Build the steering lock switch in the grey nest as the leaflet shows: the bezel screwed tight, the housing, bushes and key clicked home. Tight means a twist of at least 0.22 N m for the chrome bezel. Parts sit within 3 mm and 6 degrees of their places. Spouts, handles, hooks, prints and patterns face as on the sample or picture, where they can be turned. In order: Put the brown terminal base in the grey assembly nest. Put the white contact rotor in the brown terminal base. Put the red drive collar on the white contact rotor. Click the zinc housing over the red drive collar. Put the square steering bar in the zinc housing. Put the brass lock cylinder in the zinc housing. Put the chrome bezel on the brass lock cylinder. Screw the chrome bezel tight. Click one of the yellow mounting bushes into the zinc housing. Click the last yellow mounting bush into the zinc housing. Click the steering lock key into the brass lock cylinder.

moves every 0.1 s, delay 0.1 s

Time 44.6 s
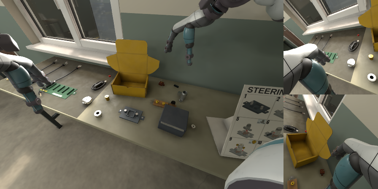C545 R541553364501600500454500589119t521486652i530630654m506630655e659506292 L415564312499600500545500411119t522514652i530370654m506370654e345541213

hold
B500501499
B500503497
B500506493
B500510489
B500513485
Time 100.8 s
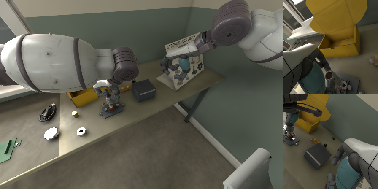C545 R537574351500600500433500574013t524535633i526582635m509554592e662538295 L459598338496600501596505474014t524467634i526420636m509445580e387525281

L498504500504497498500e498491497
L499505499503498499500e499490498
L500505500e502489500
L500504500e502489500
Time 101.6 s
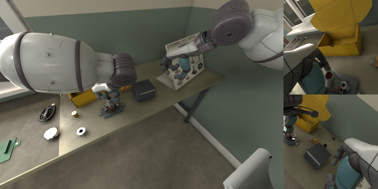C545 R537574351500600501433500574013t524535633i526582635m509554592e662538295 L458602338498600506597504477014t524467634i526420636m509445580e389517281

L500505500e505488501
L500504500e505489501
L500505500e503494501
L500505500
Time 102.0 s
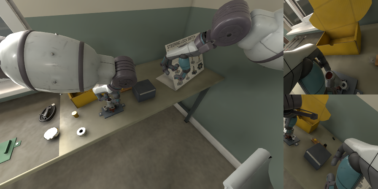C545 R537574351500600500433500574013t524535633i526582635m509554592e662538295 L458605338497600506597504477014t524467634i526420636m509445580e391513281

L500505500
L500505500
L500505500
L500505500
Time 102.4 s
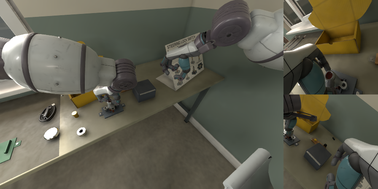C545 R537574351500600500433500574013t524535633i526582635m509554592e662538295 L458607338498600506597504477014t524467634i526420636m509445580e391515282

hold
L500499500
hold
hold
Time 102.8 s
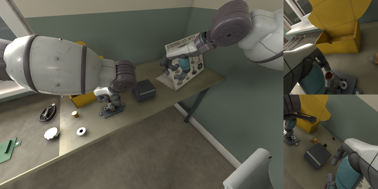C545 R537574351500600501433500574013t524535633i526582635m509554592e662538295 L458607338498600506597504477014t524467634i526420636m509445580e391515282

hold
hold
hold
L500503500t503476488i505522487m500499499
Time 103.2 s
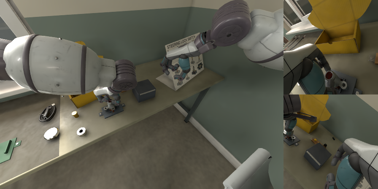C545 R537574351500600500433500574013t524535633i526582635m509554592e662538295 L458607338498600506597504477014t524467634i526420636m509445580e391515282

L500506500t503475487i505524486
L501508500
L501511501
L500513500
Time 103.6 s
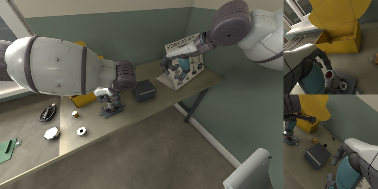C545 R537574351500600501433500574013t524535633i526582635m509554592e662538295 L458608339498600507597504477014t522466633i528419636m509444579e391516282

L500515499
L499515500
hold
L500512500
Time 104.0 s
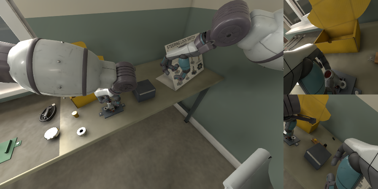C545 R537574352500600501433499574013t524535633i526582635m509554592e662538296 L458609339497600507597504477014t523465632i527418636m509444579e390517283

hold
hold
L500515500
L499518500
L499518500
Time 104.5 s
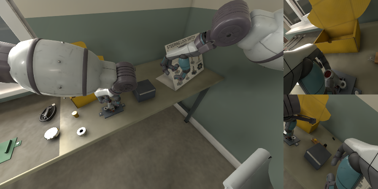C545 R537574352500600501433499574013t524535633i526582635m509554592e662538296 L458609339497600507597504477014t523465632i527418636m509444579e390517283

hold
L499517500499500499500
hold
L499516500t503481493i503522490
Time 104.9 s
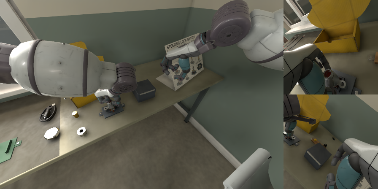C545 R537574352500600501433499574013t524535633i526582635m509554592e662538296 L458609339498600507597504477014t523465632i527418635m509444579e390517283

L500510500499500500500t501493498i501509497
L500502500500500500500t500501500i500501500e503496501
L500500499i501500500e501497500
Lt500501500i500499501e501498500
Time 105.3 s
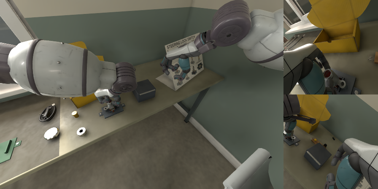C545 R537574351500600500433500574013t524535633i526582635m509554592e662538295 L458609338498600507597504477015t523466632i526418635m509444579e391516282

L501501499t500501500i500498500
Lt500503500i500497500
Lt500505500i500496500
Lt500502500
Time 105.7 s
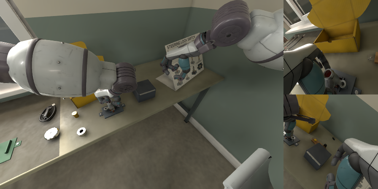C545 R537574351500600501433500574013t524535633i526582635m509554592e662538295 L458609338498600507597504477019t523468632i526414636m509444579e391516282

L500499501i499498500m500501503
L500494500t501500501m500502508
L500488501t501501501m500502509
L501483508500504501500t501501501i500500499m500500509
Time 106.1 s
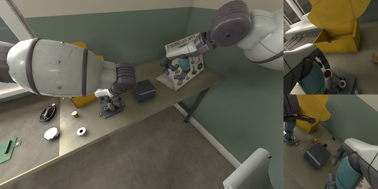C545 R537574351500600500433500574013t524535633i526582635m509554592e662538295 L459608338498600508597504477021t523470632i526412636m509446584e390515282

L503482518499509501500
L506487528498514502500m500500504
L507493535498517502500i499500500m500500502e509490504
L508496538499518502500e510492505
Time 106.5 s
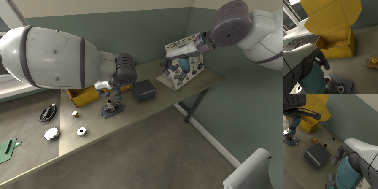C545 R537574351500600501433500574013t524535633i526582635m509554592e662538295 L460602346497600506593505464021t524471633i526412635m509446592e393511283

L507495539499519502500e508494504
L507495539499519503500e508497505
L506496540499519503500e508498505
L505500540499519503500e507501505
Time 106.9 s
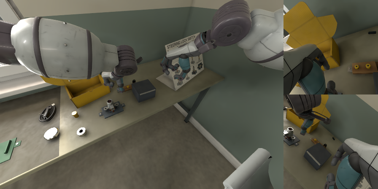C545 R537574351500600501433500574013t524535633i526582635m509554592e662538295 L463600364494600503578507438022t524471633i525412635m509446592e397509285

L503503541499520502500e505502504
L500505542499520502500
L499507541499519502500
L499509541500519503500e505510506
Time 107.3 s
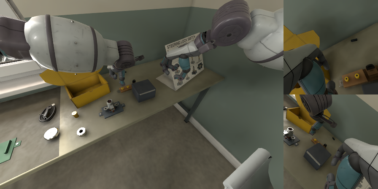C545 R537574351500600501433500574013t524535633i526582635m509554592e662538295 L464601379491600502561507421022t524471633i525412635m509446593e400511288

L500507542500519503500e507510507
L500506542500519503500e507510507
L499507541500519502500e507512507
L499506541500519503500e509513508
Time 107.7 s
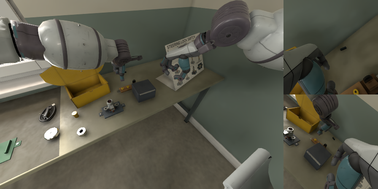C545 R537574351500600501433500574013t524535633i526582635m509554592e662538295 L464604396487599502537507408022t524471633i525412635m509446593e404515291

L499507541500519503500e511514509
L500508541501519503500e512517510
L500507542501519502500e513518510
L499508541501519502500e514520510
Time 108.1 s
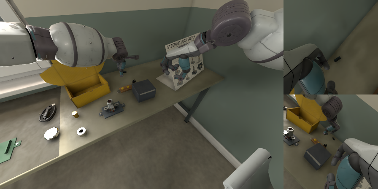C545 R537574351500600501433500574013t524535633i526582635m509554592e662538295 L464606413484599505511507401022t524471633i525412635m509446593e410521295

L499507541501519503500e518520511
L499506539501519503500
L500505536501517502500e519531511
L499510527501513501500e514535508
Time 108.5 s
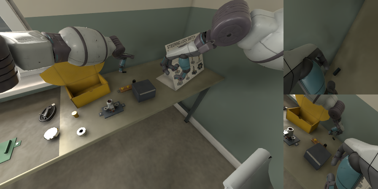C545 R537574351500600501433500574013t524535633i526582635m509554592e662538295 L464608431482598509481506402022t524471633i525412635m509446593e418531300

L499515517501508501500e509533504
L499513508501504501500e504523502
hold
hold
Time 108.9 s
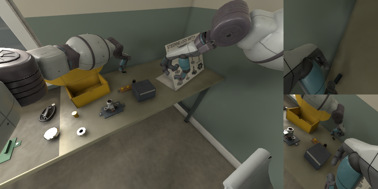C545 R537574351500600500433500574013t524535633i526582635m509554592e662538295 L464612435481598511474506404022t524471633i525412635m509446593e421540301

hold
L504506501501497499500t500499500i500501500e503508502
L507512503501495499500t500496500i500505500e507518503
L508517503500495500500e510523502
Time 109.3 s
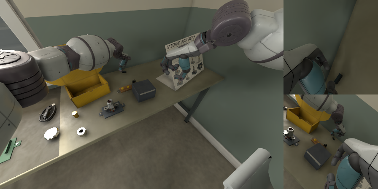C545 R537574351500600501433500574013t524535633i526582635m509554592e662538295 L465614436482598512476507403021t524470633i525413635m509446593e422543302

L505516503500496500500t500497500i501505500e509523502
L503516503t500498500i501505500e508523501
L500516502e505522500
L500510501t500498500e502514499
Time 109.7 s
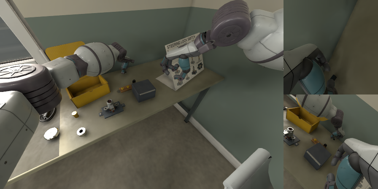C545 R537574351500600501433500574013t524535633i526582635m509554592e662538295 L467620437482598511481507402013t524466633i526420635m509446593e425553302

Lt500497500
Lt500497500
Lt500498499i500504499m500500499
Lt500501500i500501500m500500501
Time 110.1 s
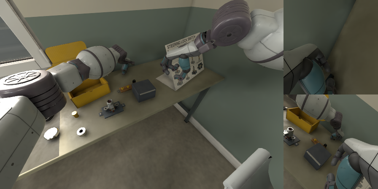C545 R537574351500600501433500574013t524535633i526582635m509554592e662538295 L467621437482598511481507402009t524463633i526421635m509446592e425554302

L499502500t500499500i500501500m499500500
L499504500500500501500t500499501i500498501m500500501
L499505500
L500505500
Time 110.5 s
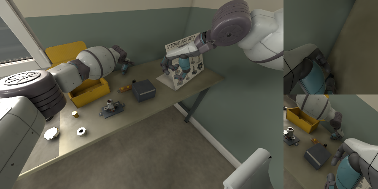C545 R537574351500600500433500574013t524535633i526582635m509554592e662538295 L467623437481597511481507402008t524462633i526422635m508446593e425555302

L500505499
L500500500
hold
Lt500501500
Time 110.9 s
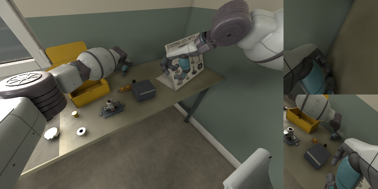C545 R537574351500600501433500574013t524535633i526582635m509554592e662538295 L466623437481597511481507402008t524462633i526421635m509446593e426555302

hold
Lt500501500
hold
Lt500499500i500501500
Lt500496500i500505500
Lt500495500
Li500505500
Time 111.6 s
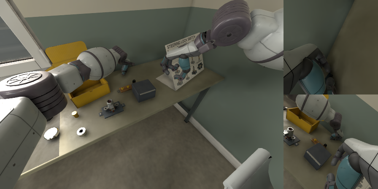C545 R537574351500600500433500574013t524535633i526582635m509554592e662538295 L466623437481597511481507402003t524459633i526425635m509446593e425555302

Lt500497500i501505500
Li501505500
Lt500501500i501505500
Lt500500499i500501499m500500499
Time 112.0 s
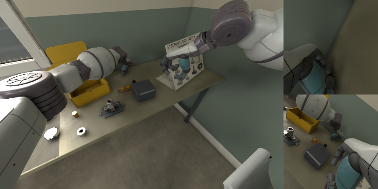C545 R537574351500600501433500574013t524535633i526582635m509554592e662538295 L466623437481597511481507402000t524457633i527429636m509446593e425555302

Lt501497498i500502498m500500496
Lt501496498
Lt501495499i500503499m500500496
Lm500500496
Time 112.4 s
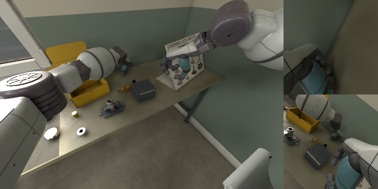C545 R537574351500600500433500574013t524535633i526582635m509554592e662538295 L466623437481597511481507402000t524457632i527430635m509446589e425555302

Lm500500496
Li501504499m500500496
Lm500500496
L500499500m500500496
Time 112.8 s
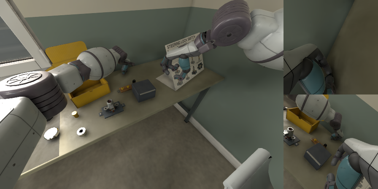C545 R537574351500600501433500574013t524535633i526582635m509554592e662538295 L466623437481597511481507402000t524456633i527430635m509445584e425555302

L500492494500501500500
L500483485500503500500t501496498m500499497
L500478470500507500500
L501481456500511500500e447487478
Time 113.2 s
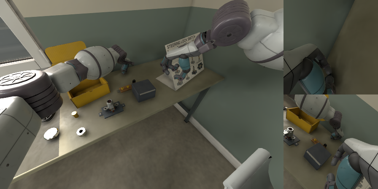C545 R537574351500600500433500574013t524535633i526582635m509554592e662538295 L466619433481597512478508403000t524456633i528431635m509445580e416552299

L501486447500512499500e444489474
L502489444499512499500e447491470
L503490443498512499500e453493471
L502488444499513500500e457491471
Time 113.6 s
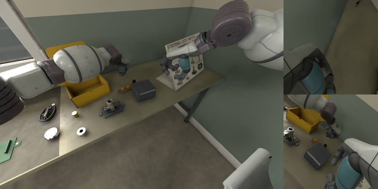C545 R537574351500600500433500574013t524535633i526582635m509554592e662538295 L467613412483597516462508408000t524456633i528431635m509444579e395548287

L502487445499513500500e461491471
L502486445498513499500e464490470
L502487444498512499500e467491470
L502487444498512499500e469491470
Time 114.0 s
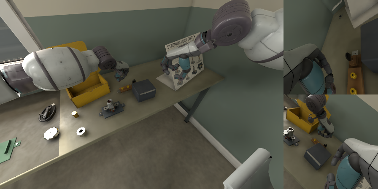C545 R537574351500600500433500574013t524535633i526582635m509554592e662538295 L468608390486597519446508416000t524456633i528431635m509444579e379544275

L502488444498513500500e471491470
L502487445498513500500e473490470
L502486445499512500500e475489470
L502486445499512500500e477489470
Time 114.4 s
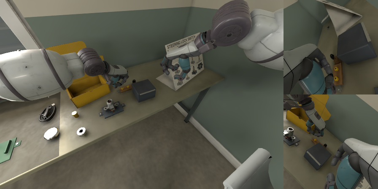C545 R537574351500600500433500574013t524535633i526582635m509554592e662538295 L469602367489597520433508427000t524456633i528431635m509444579e368541262

L502490444498513500500e479491470
L502494444498513500500e481494470
L501502444498513500500e480499468
L499508444499513500500e480503466
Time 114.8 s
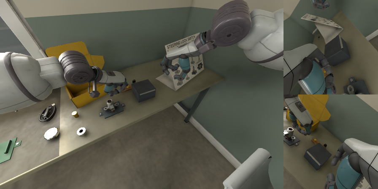C545 R537574351500600500433500574013t524535633i526582635m509554592e662538295 L469599342492597522419507441000t524456633i528431635m509444579e359539249

L496517449499513499500e482508466
L495523456499512499500e485511469
L496527470499508499500e491513479
L499526484499504500500
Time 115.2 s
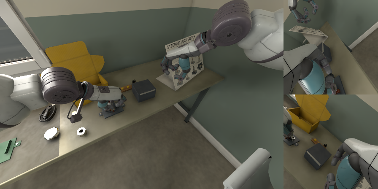C545 R537574351500600501433500574013t524535633i526582635m509554592e662538295 L468606325496597523412508454000t524456633i528431635m509444579e353543237

L500518495499502500500
hold
hold
hold
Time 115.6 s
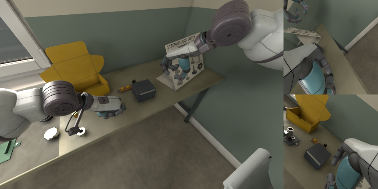C545 R537574351500600500433500574013t524535633i526582635m509554592e662538295 L468611322497597523411507456000t524456633i528431635m509444579e353545236

L500500501500499500500
L499500503501497500500
L498500504501496500500
L498500504501497501500
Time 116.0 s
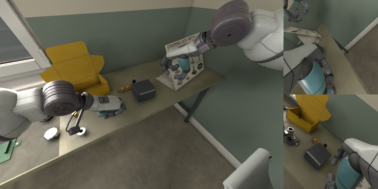C545 R537574351500600500433500574013t524535633i526582635m509554592e662538295 L467611323496597523412508453000t524456633i528431635m509444579e353546236

L498500504
L498500505501499500500
L498500505
hold
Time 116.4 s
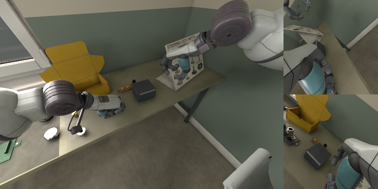C545 R537574351500600500433500574013t524535633i526582635m509554592e662538295 L466611325495597524413508451000t524456633i528431635m509444579e353546237

L499499501
hold
hold
hold
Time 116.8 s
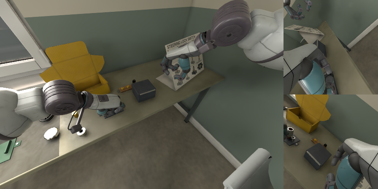C545 R537574351500600500433500574013t524535633i526582635m509554592e662538295 L466611326496597524413508451000t524456633i528431635m509444579e353546236

L499500502
L498501504
L497500506
L497500505
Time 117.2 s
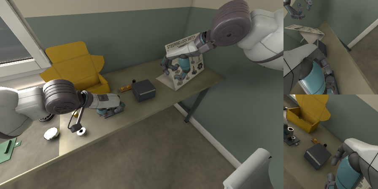C545 R537574351500600500433500574013t524535633i526582635m509554592e662538295 L466611327495597524413508451000t524456633i528431635m509444579e353546237

L498500505
L498501505t502496498m500500499
L498500505
L498500505
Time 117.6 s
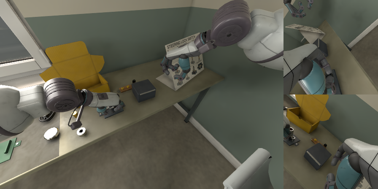C545 R537574351500600501433500574013t524535633i526582635m509554592e662538295 L465612329496597524413508451000t525456633i528431635m509444579e353546237

hold
hold
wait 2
L500500500
hold
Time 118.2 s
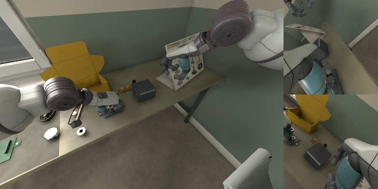C545 R537574351500600500433500574013t524535633i526582635m509554592e662538295 L464611330495597524413508451000t525456633i528431635m509444578e353546238

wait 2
Lt501497499i500502499
Lt500499500i500501500
L500501499t500501500i500499500
hold
Lt500501500i500499500
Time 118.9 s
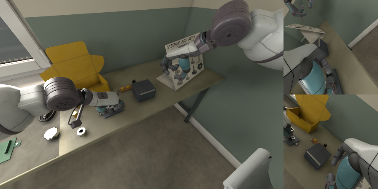C545 R537574351500600501433500574013t524535633i526582635m509554592e662538295 L464612329495597524413508451000t525458633i528429636m509444578e353546237

Lt500502500i500499500
Lt500505500i499496500
Lt500506500i499491499m500501506
Lt500504500i499493499m500502509
